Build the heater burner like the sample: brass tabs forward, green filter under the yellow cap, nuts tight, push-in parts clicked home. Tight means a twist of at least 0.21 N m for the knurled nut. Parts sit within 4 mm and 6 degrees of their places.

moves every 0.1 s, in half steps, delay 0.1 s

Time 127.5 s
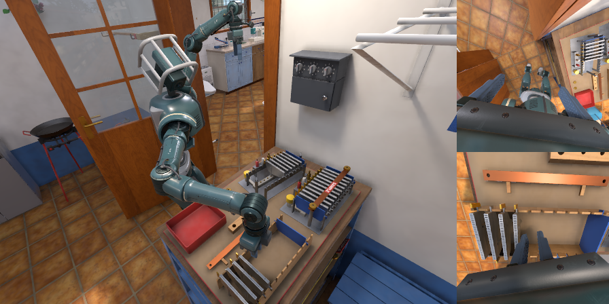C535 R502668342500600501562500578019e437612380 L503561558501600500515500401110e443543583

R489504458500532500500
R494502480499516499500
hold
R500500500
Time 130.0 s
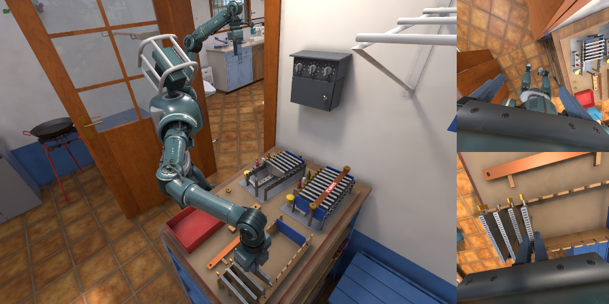C535 R500666336499600499573502569008e439612380 L503561558501600501515500401110e443543583

R511408531
R518424555500502500500
R522444576500504500500
R525468588
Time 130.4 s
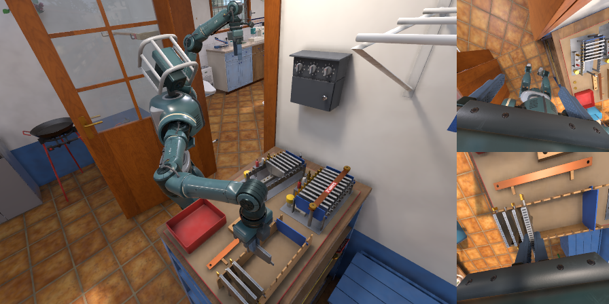C535 R503648345499600499574501568008e439611380 L503561558500600501515500401110e443543583

R529490595501504501500
R532502598501504501500
R532508601503504500500
R532508601503504500500
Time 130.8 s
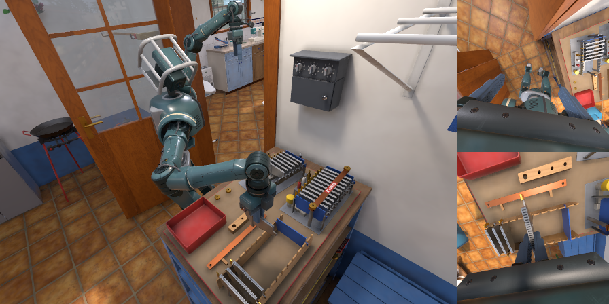C535 R509645363499600498575502566008e438611380 L503561558500600501515500401110e443543583

R531508599500504500500
R531508599500504500500
R532508598501504501500
R532508598503504500500
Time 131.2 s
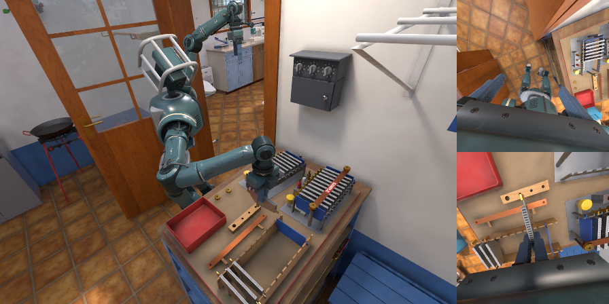C535 R515647385499600498577502563008e443612380 L503561558501600501515500401110e443543583

R532508598501504499500e545504509
R531508599500504500500e552500513 Le497492506
R531508599500504500500e559504514
R532506598500504500500e562506520
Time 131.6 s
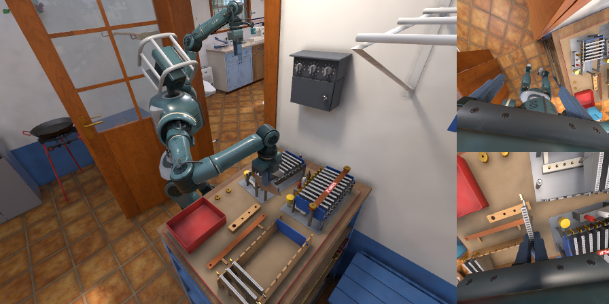C535 R521649407499600499579501561008e453613383 L503561557501600501515501401110e442542584

R532506598500504500500e565504526 Le501504496
R531506596501504499500
R531506596501504499500
R529506592500504500500
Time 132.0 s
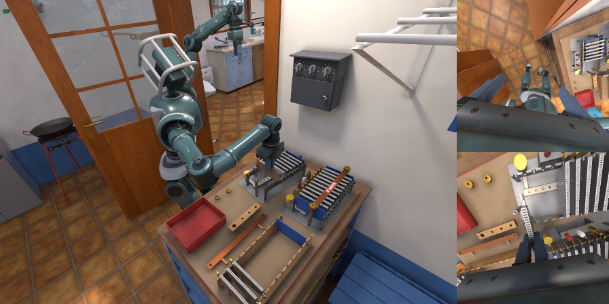C535 R529651432500600499581501558008e471614391 L503561558501600500515500401110e443542583

R526506584500504500500
R520506562
R513504541
R507502521
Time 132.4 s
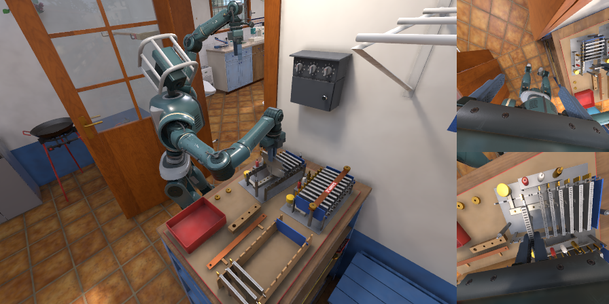C535 R533652447500600499583501556008e480615397 L503561558501600500515500401110e443542583

hold
hold
hold
hold
R499520499500502500500
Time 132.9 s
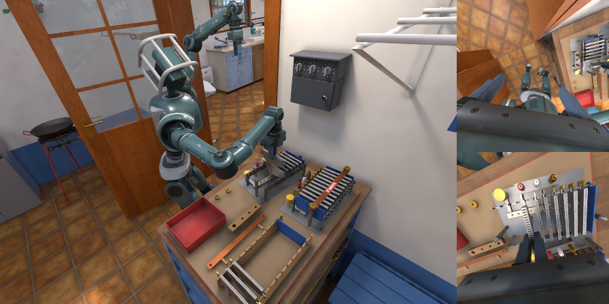C535 R534652450500600499583500556008e482616399 L503561558501600501515500401110e443542583

R499544499
R500562500
R501568501
R500558500
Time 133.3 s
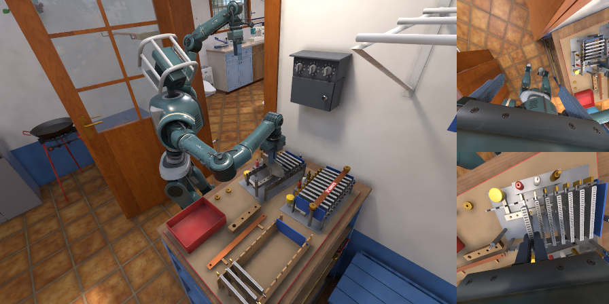C535 R534661449500600499583500556008e481618398 L503561558501600500515500401110e443542583

R501542499
R500528500
R501520499
R503512500
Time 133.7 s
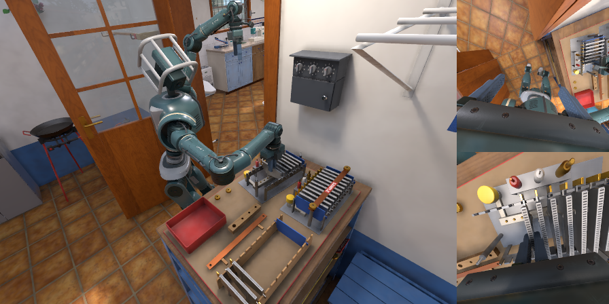C535 R533671449500600499583500556008e480622397 L503561558501600500515500401110e443542583

hold
hold
R501500499500502500510
R501500499500502500505
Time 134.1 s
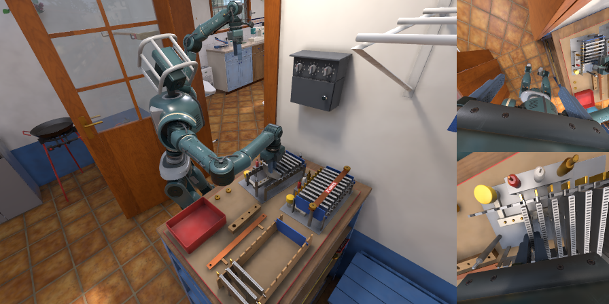C535 R534672449500600499583501556008e480622397 L503561558501600500515500401110e443542583

hold
R501500501
hold
hold
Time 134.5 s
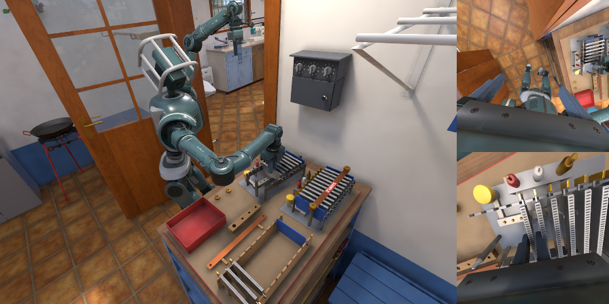C535 R534672449500600499583500556013e480622397 L503561558501600500515500401110e443542583

hold
hold
hold
hold
hold
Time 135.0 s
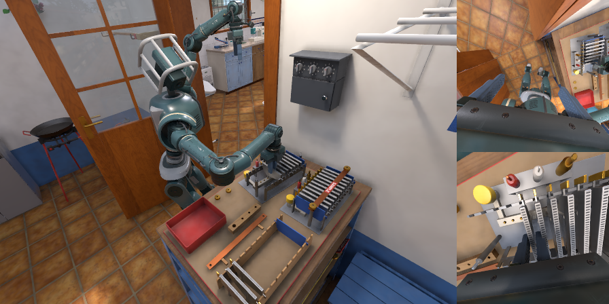C535 R534672449500600499583501556013e480622397 L503561558501600500515500401110e443542583

R500476500
R497452497
R493434482
R487430462500498500506
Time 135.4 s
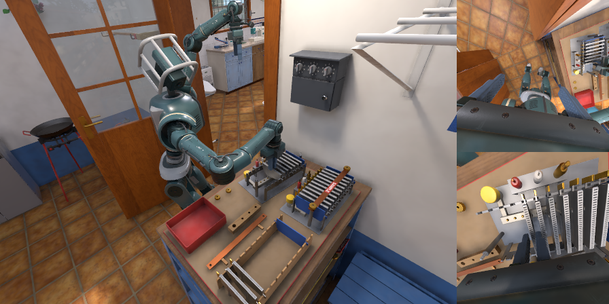C535 R533663448500600499583500555013e479619397 L503561558500600500515500401110e443542583

R476454433500496500500
R468486411500496500500
R464506401500496500500
R465510402501496501500
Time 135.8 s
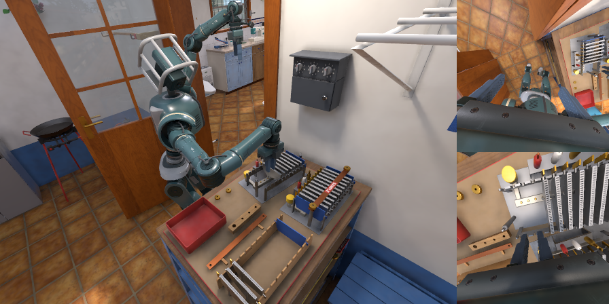C535 R527658430500600499582500558019e467617388 L503561557500600500515500401110e443542583

R465512402501496501500
R465512399500496500500
R465512399499496499500
R467512401500496500500
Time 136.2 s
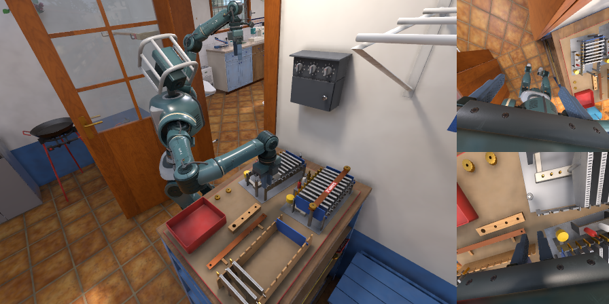C535 R520660408500600500580500560019e450614382 L503561558501600500515500401110e443542583

R467512401500496500500
R467512401
R465512402500496500500
R465512402e456494496
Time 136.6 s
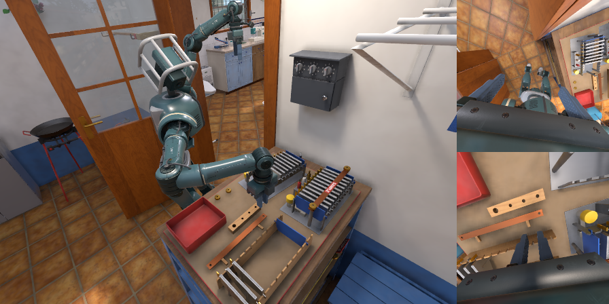C535 R513663386500600500578500563019e438611380 L503561558501600500515500401110e443542583

R465512399500496500500e465500498
R465512399499496499500
R465512399499496499500
R467510401500496500500
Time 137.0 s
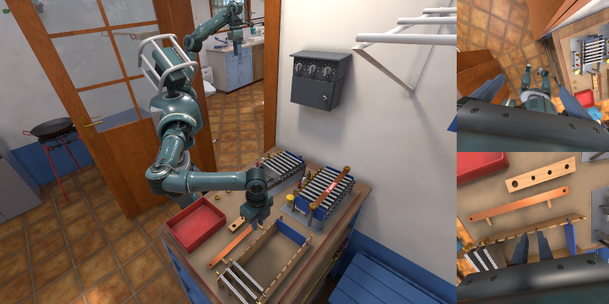C535 R506665363500600500576500565019e432610379 L503561558501600500515500401110e443543583

R467512401500496500500
R468512402499496499500
R468510405499496499500
R471510414500496500500
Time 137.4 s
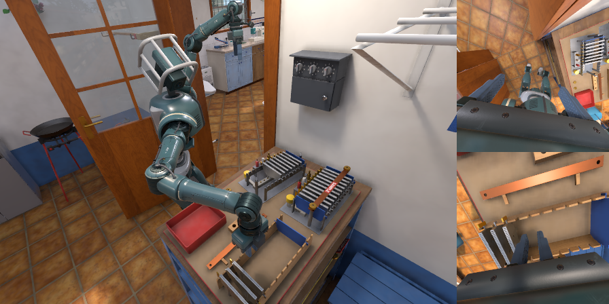C535 R499668344500600500574499567019e432610379 L503561558501600500515500401110e443543583

R479508436
R487506459
R494502480497498500500
R499500493
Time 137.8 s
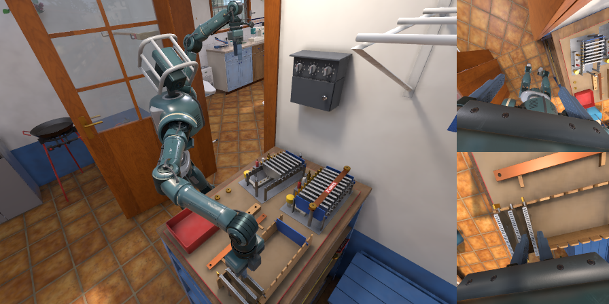C535 R495669331500600501573499568019e437611380 L503561558501600500515500401110e443543583

hold
hold
R501516501499500501500
R501530501
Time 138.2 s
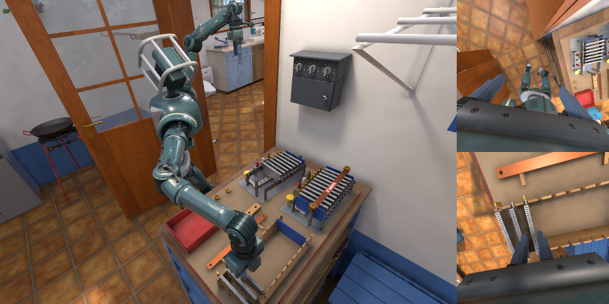C535 R495669331500600500573500568019e438611380 L503561558501600500515500401110e443543583

R503536500499500501500
R501532499
R500524500
R500514500
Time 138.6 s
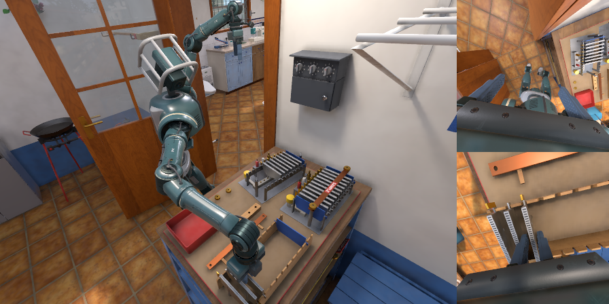C535 R495677331499600499573502568019e439612380 L503561558501600500515500401110e443543583

hold
R500502500
R500500500500500500481
hold
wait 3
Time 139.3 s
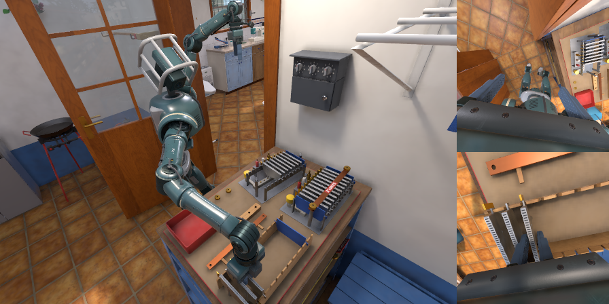C535 R495678331499600499573501569019e439612380 L503561558501600500515500401110e443543583

hold
hold
hold
hold
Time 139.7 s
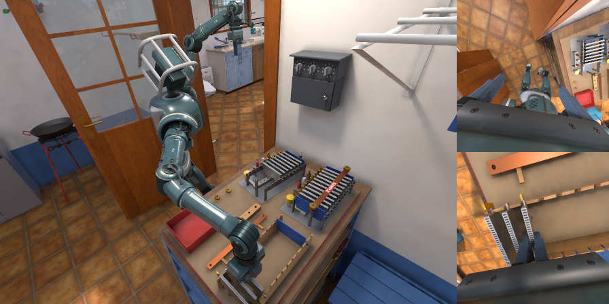C535 R495678331499600499573501568008e439612380 L503561558501600500515500401110e443543583

hold
R500476500
R499450501
R500424506
R504410518
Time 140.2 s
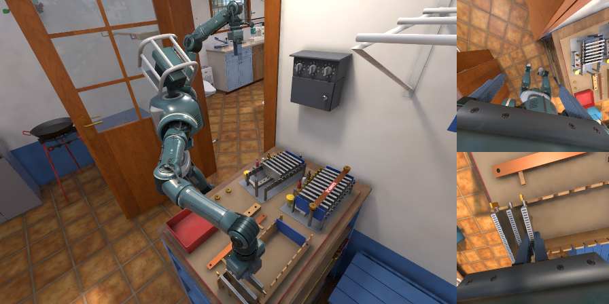C535 R495671331499600499573501568008e438611380 L503561557501600501515500401110e443543583

R514422548501502501500e482500498
R524444578501504501500
R529468595500504500500
R531482602500504500500
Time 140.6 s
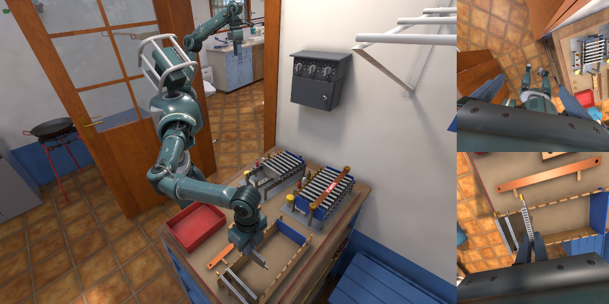C535 R500655346499600498574502567008e433610379 L503561558500600501515500401110e443542583

R531488605501504501500
R532488606503504500500
R533490608503504500500
R532490606
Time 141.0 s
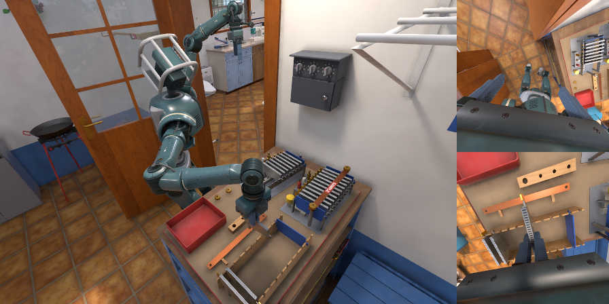C535 R506652369500600499577501564008e433610379 L503561558500600501515500401110e443542583

R533488608501504501500
R532488606
R533488605501504499500
R532488603501504499500
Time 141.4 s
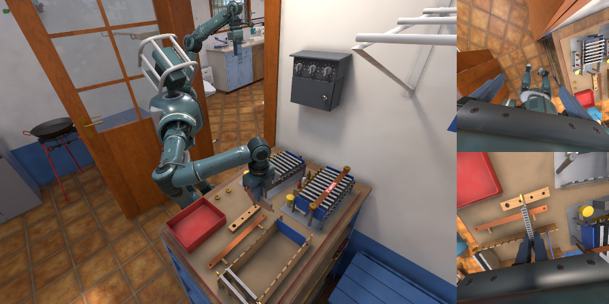C535 R513649393500600499578501562008e441611380 L503561558501600501515500401110e443542583

R532486603501504501500
R532486603501504501500
R532488603500504500500e572504519 Le499500501
R532488603500504500500
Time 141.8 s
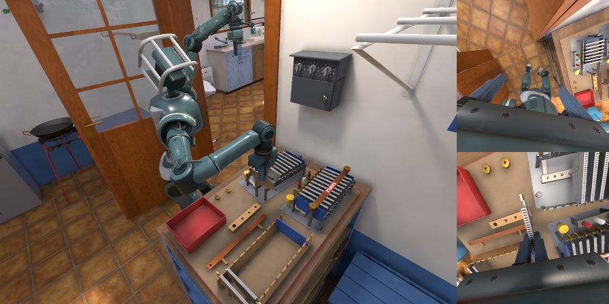C535 R519647413500600499580501560008e452613382 L503561558501600501515500401110e443542583

R532488603500504500500
R532494603501504499500
R531506596501504499500
R526520584
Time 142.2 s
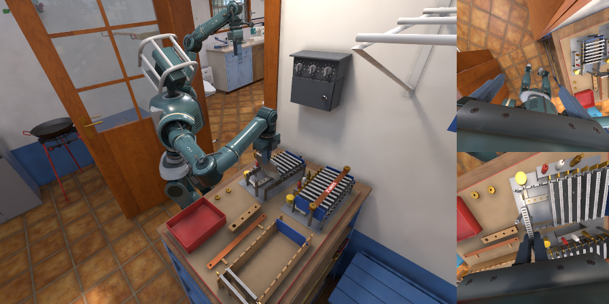C535 R526646438500600499582500557008e473614391 L503561558501600501515500401110e443542583

R517530557500502500500
R508534528
R503522508
hold
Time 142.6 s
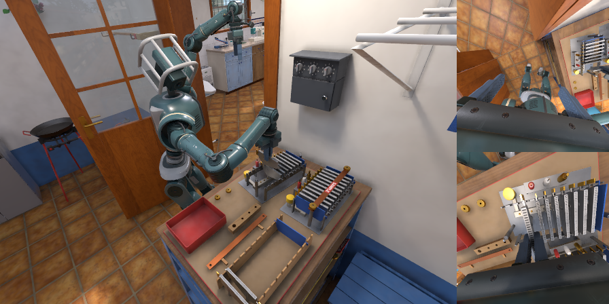C535 R528652447500600499583500556008e478617395 L503561557501600501515500401110e443542583

hold
hold
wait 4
R501522499
R504546499500502500500
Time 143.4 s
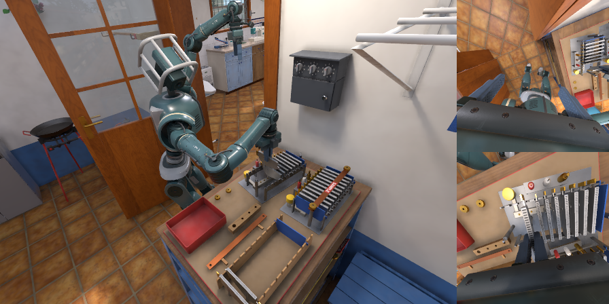C535 R528652447500600500583500556008e477617395 L503561558501600500515500401110e443542583

R504562499
R501568499
R500560500
R500544500
